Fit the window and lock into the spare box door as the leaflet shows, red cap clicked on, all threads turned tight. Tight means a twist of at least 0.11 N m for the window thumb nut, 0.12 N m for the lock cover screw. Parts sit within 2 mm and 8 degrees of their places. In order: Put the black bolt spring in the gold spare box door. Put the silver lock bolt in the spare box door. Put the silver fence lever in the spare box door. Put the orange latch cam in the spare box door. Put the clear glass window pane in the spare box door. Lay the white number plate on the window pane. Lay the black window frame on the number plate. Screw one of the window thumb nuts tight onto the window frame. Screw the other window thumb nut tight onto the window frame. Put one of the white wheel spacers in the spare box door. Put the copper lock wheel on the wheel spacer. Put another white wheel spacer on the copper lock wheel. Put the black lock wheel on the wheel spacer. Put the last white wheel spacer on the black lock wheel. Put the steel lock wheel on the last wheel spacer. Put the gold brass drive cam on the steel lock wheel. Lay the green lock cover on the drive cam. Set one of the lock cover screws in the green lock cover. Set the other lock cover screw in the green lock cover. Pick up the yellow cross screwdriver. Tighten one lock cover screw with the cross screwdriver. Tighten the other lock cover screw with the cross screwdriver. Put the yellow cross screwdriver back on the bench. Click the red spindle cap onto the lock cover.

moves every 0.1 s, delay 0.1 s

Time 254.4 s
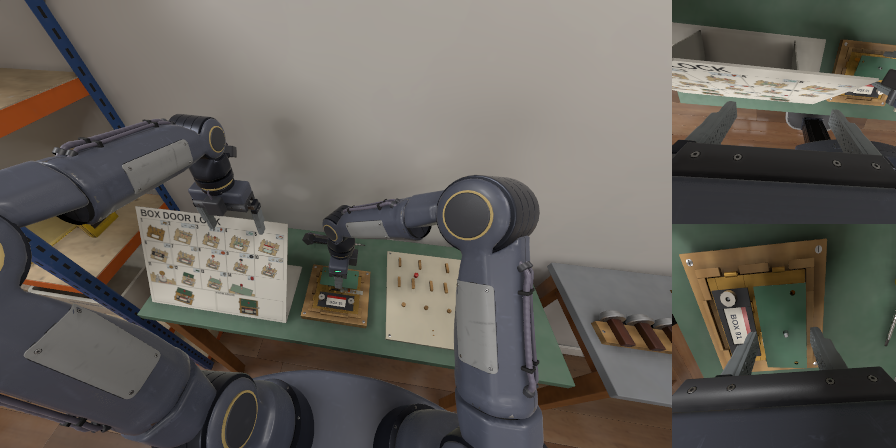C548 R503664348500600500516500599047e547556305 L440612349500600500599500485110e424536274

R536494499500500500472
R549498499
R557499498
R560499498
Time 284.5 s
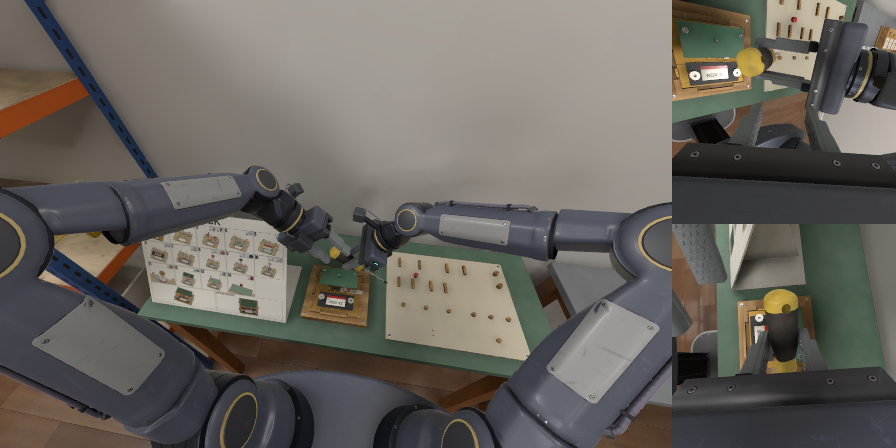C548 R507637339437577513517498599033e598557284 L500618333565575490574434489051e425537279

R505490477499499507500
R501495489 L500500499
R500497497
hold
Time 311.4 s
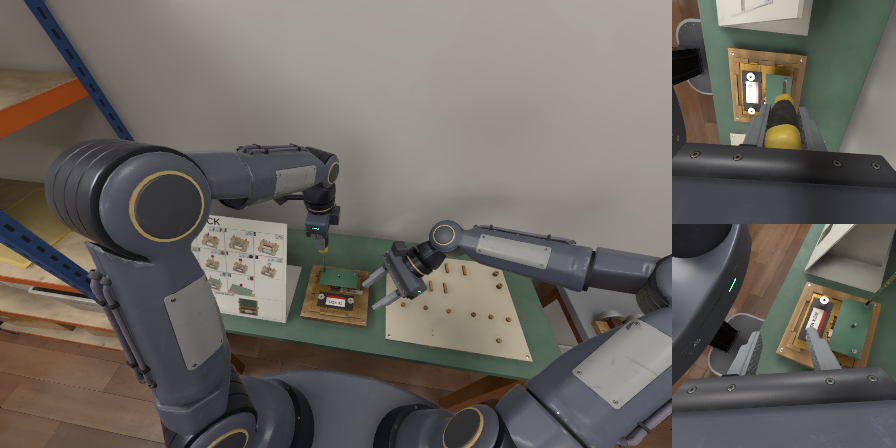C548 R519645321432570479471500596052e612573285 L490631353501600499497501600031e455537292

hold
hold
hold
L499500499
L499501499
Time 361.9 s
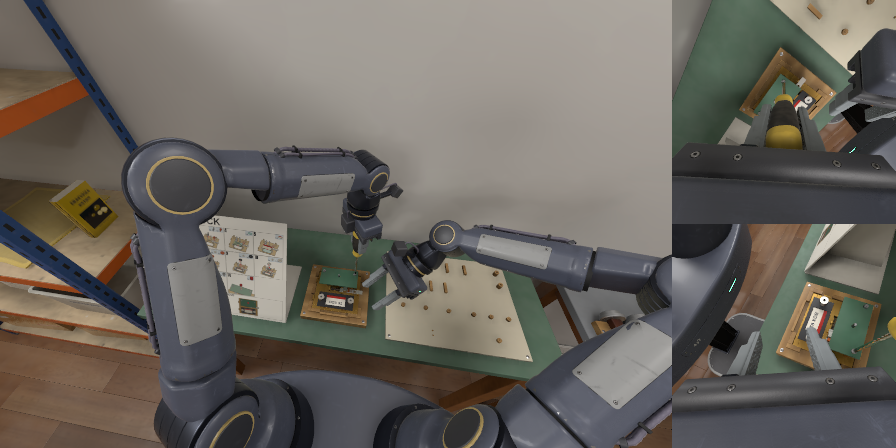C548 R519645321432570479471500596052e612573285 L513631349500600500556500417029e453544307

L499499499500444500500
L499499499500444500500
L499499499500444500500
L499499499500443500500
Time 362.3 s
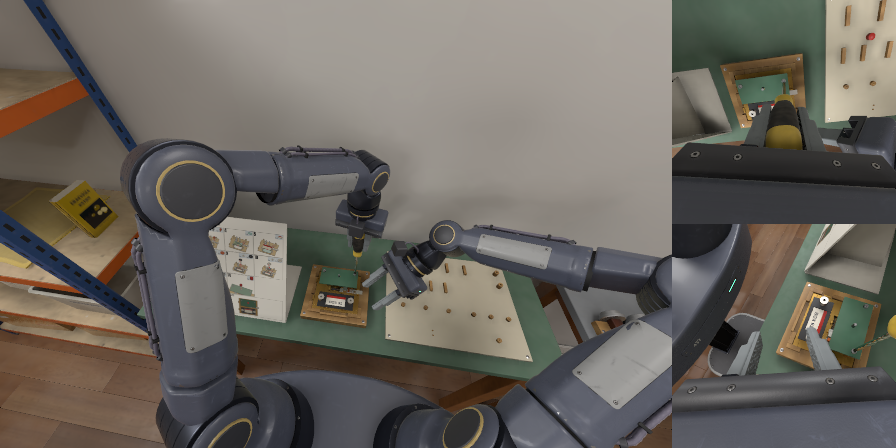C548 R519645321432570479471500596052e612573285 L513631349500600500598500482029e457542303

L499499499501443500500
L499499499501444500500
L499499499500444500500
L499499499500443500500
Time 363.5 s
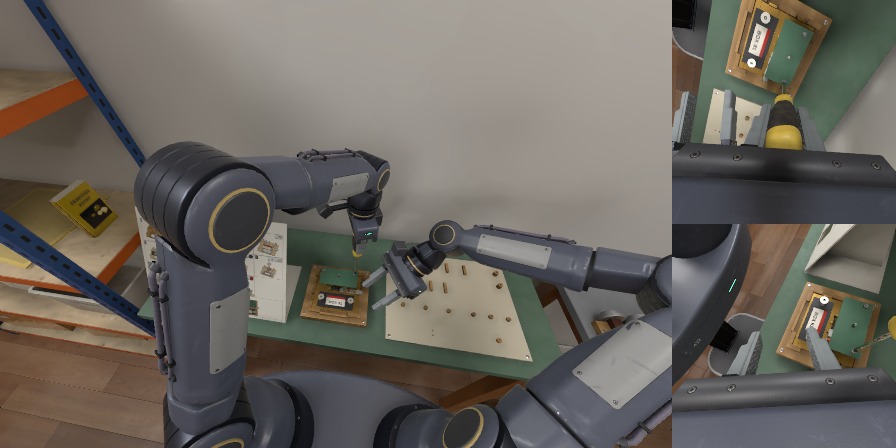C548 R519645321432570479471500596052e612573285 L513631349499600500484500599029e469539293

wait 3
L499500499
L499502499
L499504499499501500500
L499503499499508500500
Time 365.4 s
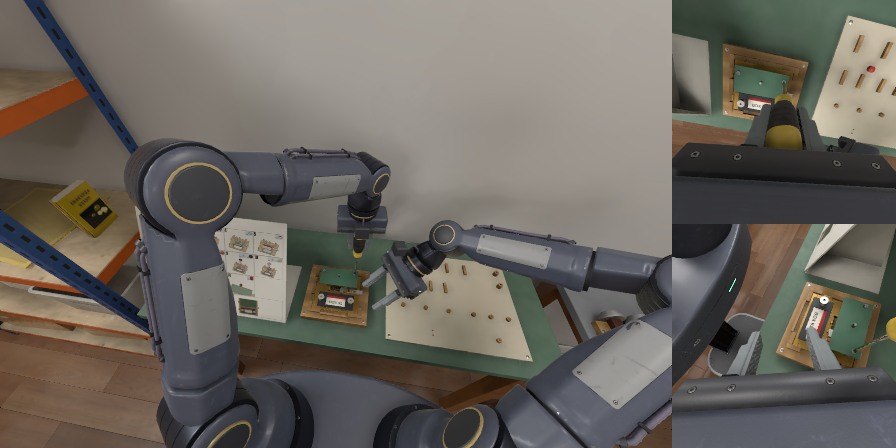C548 R519645321432570479471500596052e612573285 L513632349499600501599501485029e458542303

L499501499500555500500
L499501499499555500500
L499501499499555500500
L499501499500556500500
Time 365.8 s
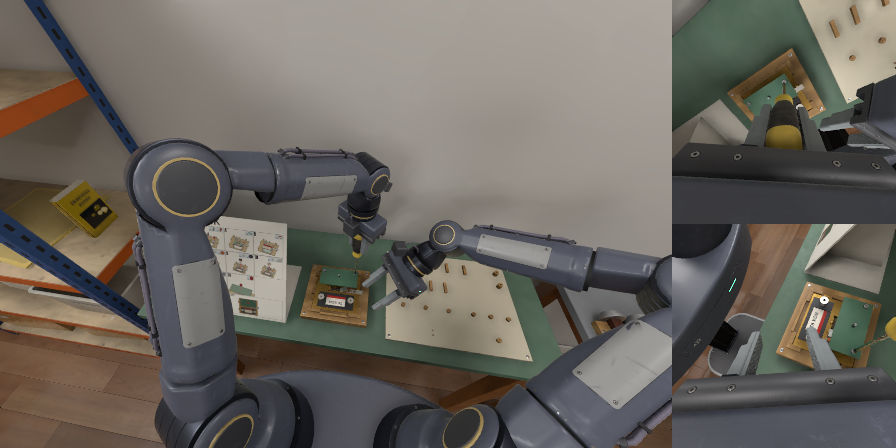C548 R519645321432570479471500596052e612573285 L513632349500600501561501421029e454544306

L499501499500557499500
L499501499500556499500
L499501499500555500500
L500501499500556500500
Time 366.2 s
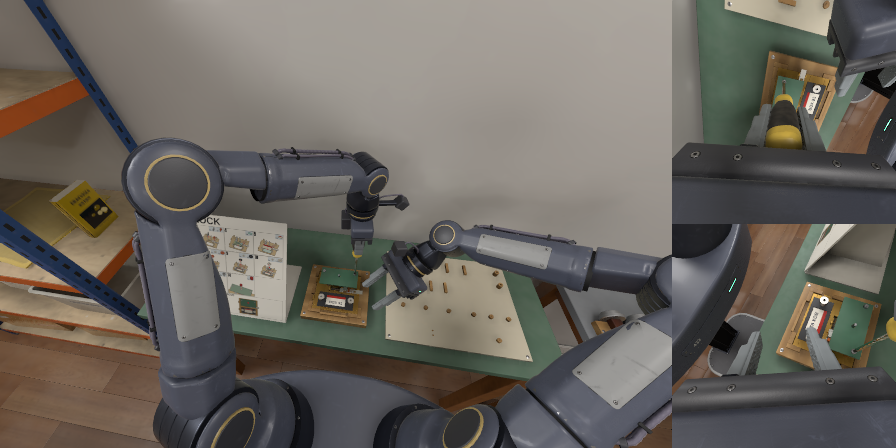C548 R519645321432570479471500596052e612573285 L513632349500600500478501402029e449547311

L500501499500556500500
L500501499500556499500
L499501499500555499500
L499501499499555499500
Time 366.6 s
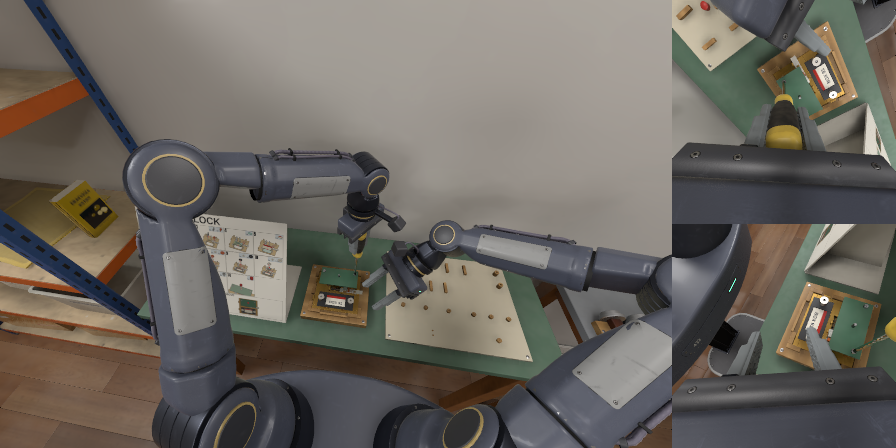C548 R519645321432570479471500596052e612573285 L513632349500600500422500438029e447550314

L500501499500553499500e491513513
L500501499500535499500
hold
hold
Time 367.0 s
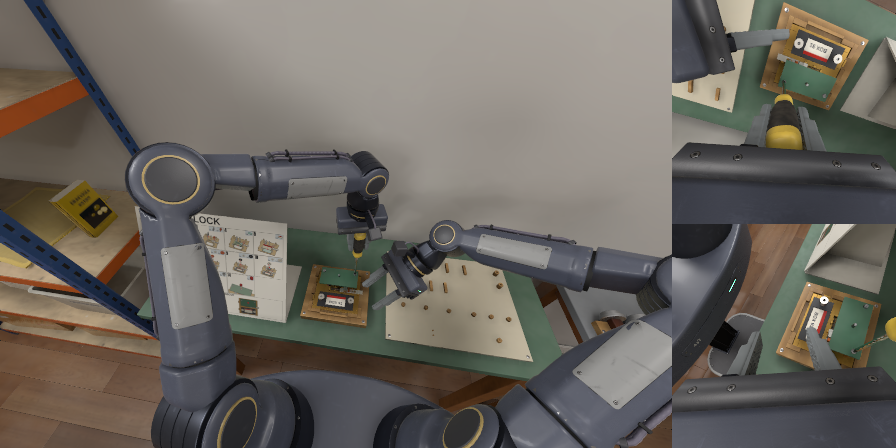C548 R519645321432570479471500596052e612573285 L513632349500600500400500493029e444554318

hold
L500498499
L500496499500497499500
L500495499500478499500
L500496498500458500500
L499499499500446500500
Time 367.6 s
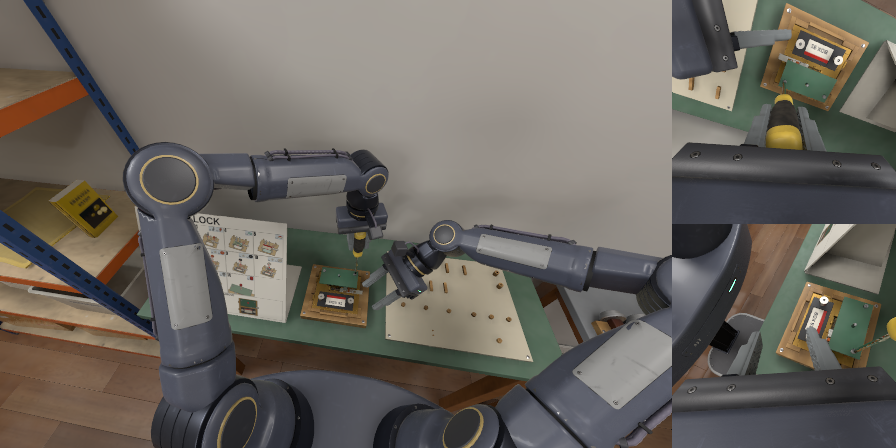C548 R519645321432570479471500596052e612573285 L513631349501600500404501472029e445552316

L499499499500445500500
L499499499500445500500
L500499499500443500500
L500499499500444500500
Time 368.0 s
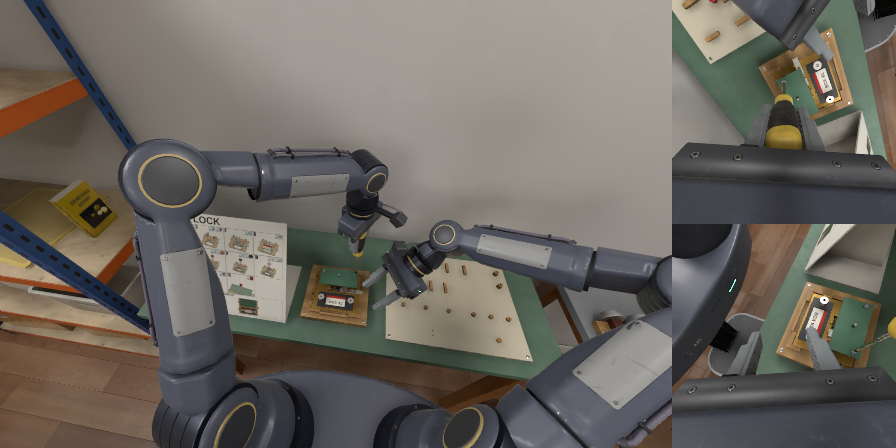C548 R519645321432570479471500596052e612573285 L513631349501600500451501413029e448548312

L499499499500443500500
L499499499500444500500
L499499499500444500500
L499499499500444500500
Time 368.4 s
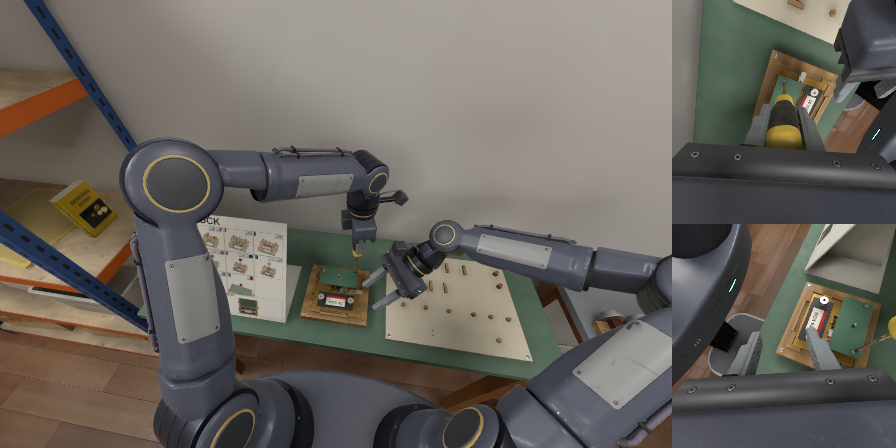C548 R519645321432570479471500596052e612573285 L513631349500600501520500402029e451546308

L499499499500443500500
L499499499500443500500
L499499499500444500500
L499499499500443500500
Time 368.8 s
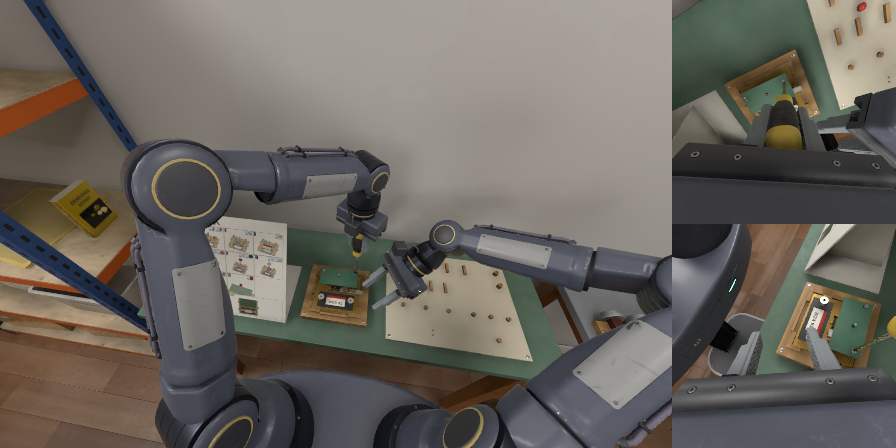C548 R519645321432570479471500596052e612573285 L513631349500600500589500454029e456543304

L499499499500444500500
L499499499500443500500e509497494
L499499499500445500500
L499500499500443500500
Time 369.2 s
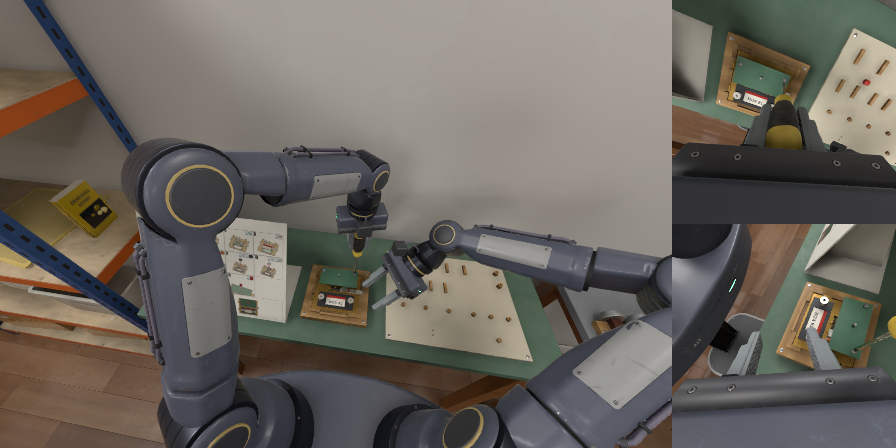C548 R519645321432570479471500596052e612573285 L513631349499600500595501531029e460541301

L500499499501443500500
L499499499501443500500
L499499499500443500500
L499500499500444500500
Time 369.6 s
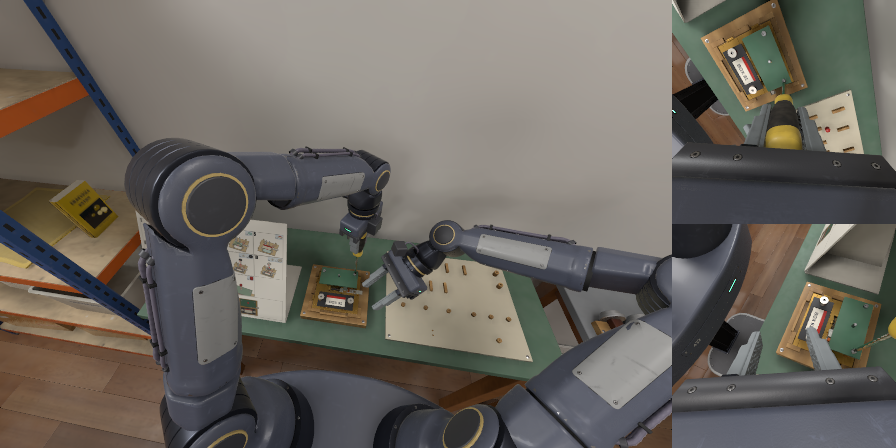C548 R519645321432570479471500596052e612573285 L513631349500600500543500590029e465540296

L499499499500449500500
L499499499500466500500
hold
hold
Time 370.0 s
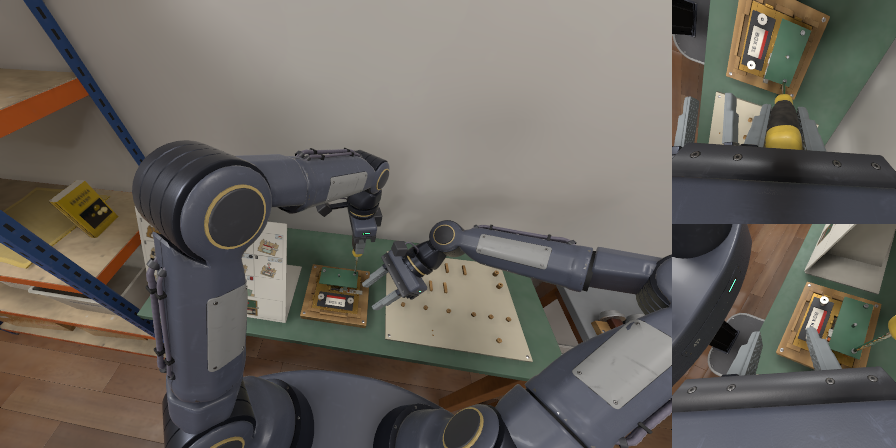C548 R519645321432570479471500596052e612573285 L513631349500600499485501599029e468540294

L499499499500500500500
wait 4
L499501499
L499503499500501500500
L499503499500507500500
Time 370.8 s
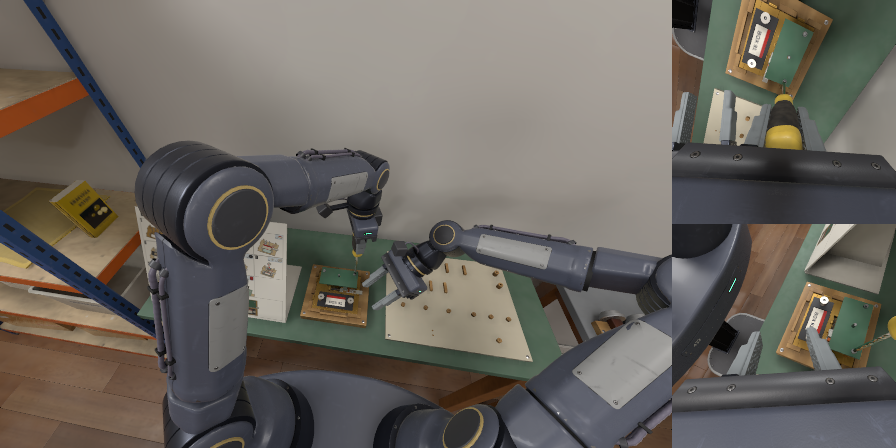C548 R519645321432570479471500596052e612573285 L513631349499600499485501599029e468540294

L499502498500517500500
L499501498500533500500
L499501498499547500500
L499501499499554500500
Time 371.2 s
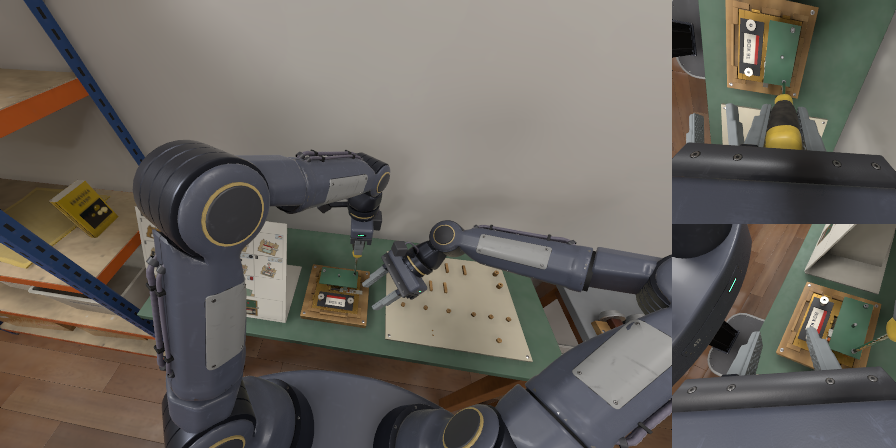C548 R519645321432570479471500596052e612573285 L513632349499600501516500599029e467540295

L499501499499556500500
L499501498499555500500
L499501498499555500500
L499501499499556500500
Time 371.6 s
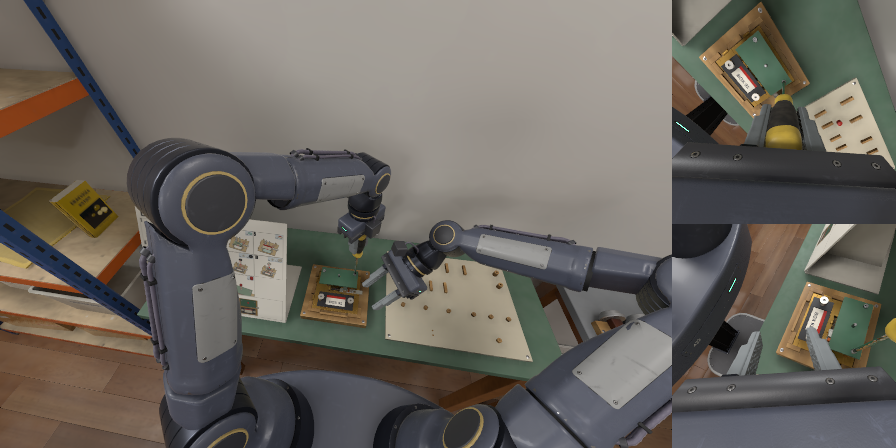C548 R519645321432570479471500596052e612573285 L513632349499600501581500559029e463541299

L499501499499554500500
L499501499499555500500
L499501499499555500500
L498501499499555499500
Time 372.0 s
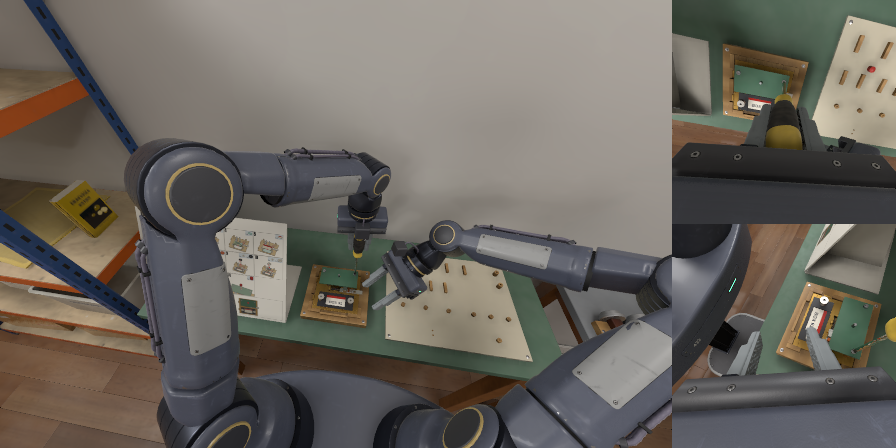C548 R519645321432570479471500596052e612573285 L513632349499600501599501485029e458542303

L498501499499555499500
L499501498500556500500e487507513
L500501498500555500500
L499501499500554500500
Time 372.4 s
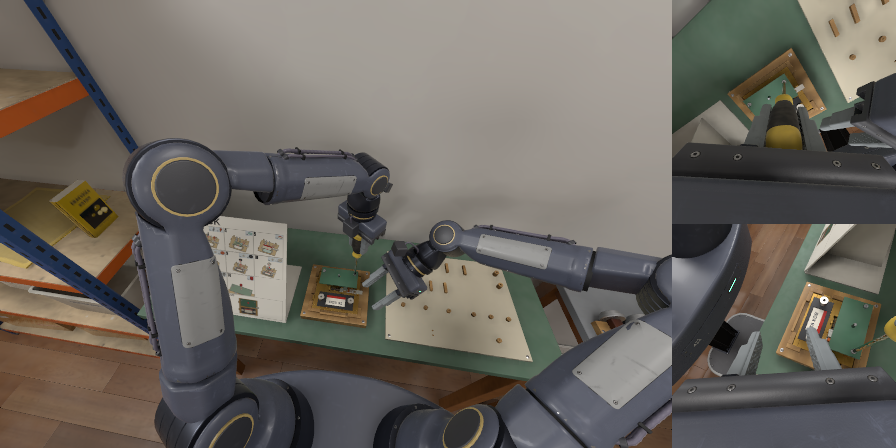C548 R519645321432570479471500596052e612573285 L513632349500600501553501415029e452545308

L499501499499555500500
L499501499499556500500
L499501499499557500500
L499501499500555500500
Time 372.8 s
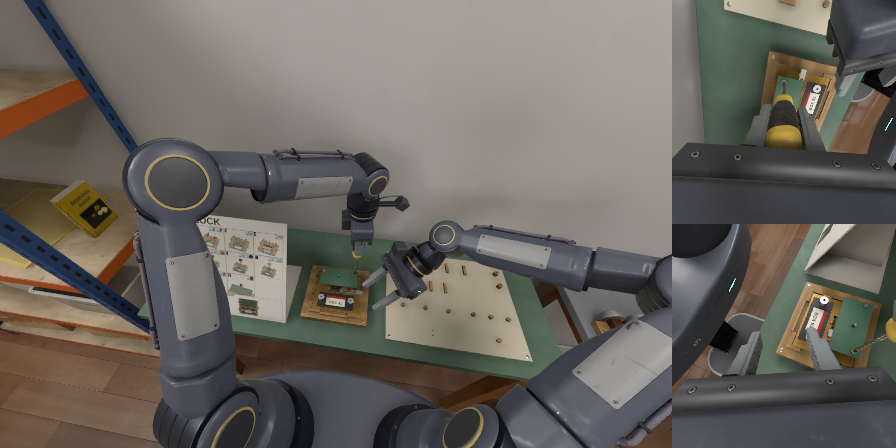C548 R519645321432570479471500596052e612573285 L513632349500600501477500403029e449548312

L499501499500555499500
L499501499499555500500
L500501499499555500500
L500501499500554500500
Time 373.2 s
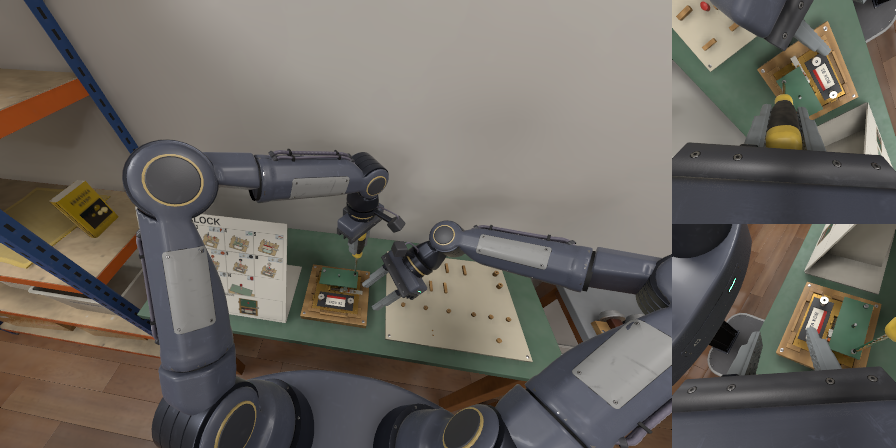C548 R519645321432570479471500596052e612573285 L513632349500600500415500447029e446551316

L499500499500550499500
L499500499499534499500
hold
hold
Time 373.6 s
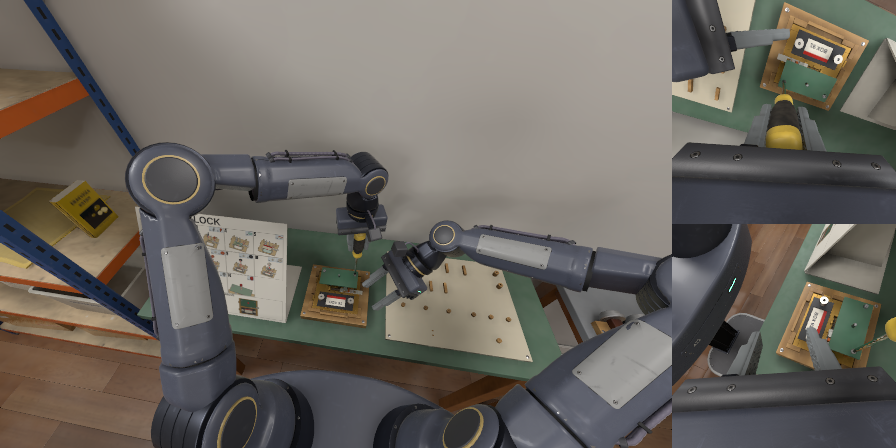C548 R519645321432570479471500596052e612573285 L513632349500600500400500492029e444554318

hold
L500498498
L500496498500497499500
L500496498500478499500
L500497498500457500500
